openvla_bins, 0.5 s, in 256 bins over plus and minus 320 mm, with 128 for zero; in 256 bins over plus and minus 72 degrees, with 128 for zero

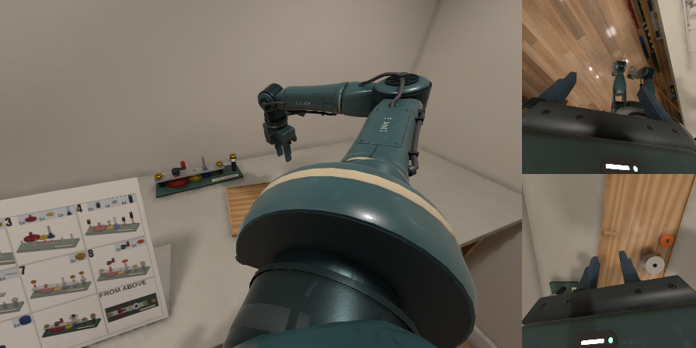R 80 -66 693, 24 70 67, 54 48 -69, 35. L -374 262 -115, 0 83 56, 41 -51 75, 110. Base. Head -66 34. Camera 490, 0 -83 -56

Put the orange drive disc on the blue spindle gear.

128 128 128 128 128 128 82 128 128 128 128 128 128 255 128 128 126 128 128
